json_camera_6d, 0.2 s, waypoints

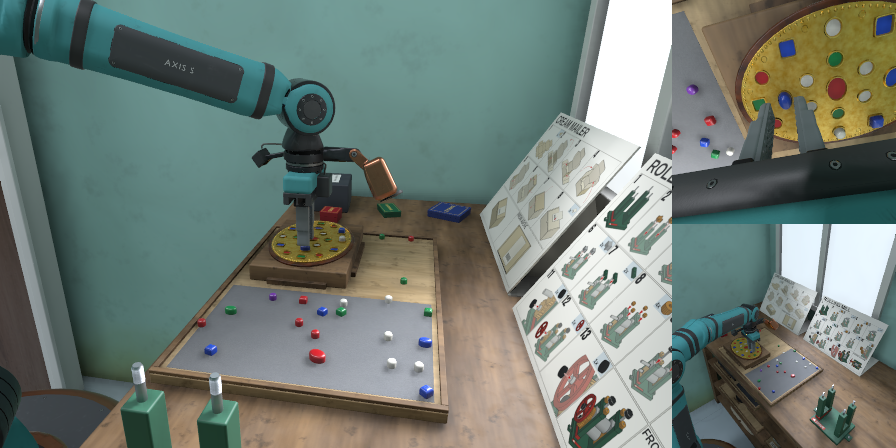R -54 20 822, -1 94 35, 17 -34 92, 22. Camera 389, 1 -94 -35
{"arm": {"position": [-0.054, 0.020, 0.822], "rotation": [-0.985, -0.071, 0.157, 0.171, -0.340, 0.925], "gripper": 0.022}}

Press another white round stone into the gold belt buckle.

{"arm": {"position": [-0.033, 0.020, 0.780], "rotation": [-0.998, 0.010, -0.064, -0.063, -0.347, 0.936], "gripper": 0.022}}
